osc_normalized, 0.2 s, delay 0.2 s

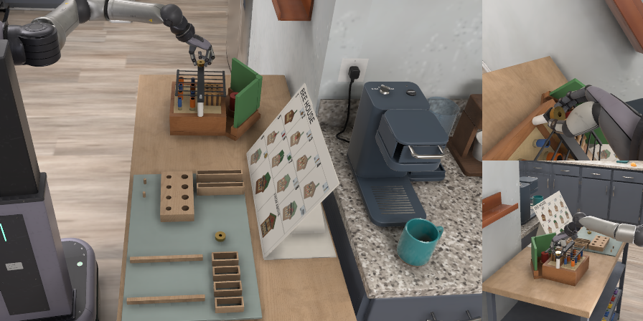R 267 -630 978, 0 1 -100, -1 -100 -1, 19, tips 13 23 104, 20 54 106, 5 56 105, -8 34 51. Base. Camera -1289 -403 1897, 74 -19 -65, -19 -98 6

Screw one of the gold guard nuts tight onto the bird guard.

[0.001, -0.006, 0.001, 0.002, 0.000, -0.626, 0.89, 0.000, 0.000, 0.000, 0.000, 0.000, 0.000, 0.000, 0.000, 0.000, 0.000, 0.000, 0.000, 0.000, 0.000, 0.000]
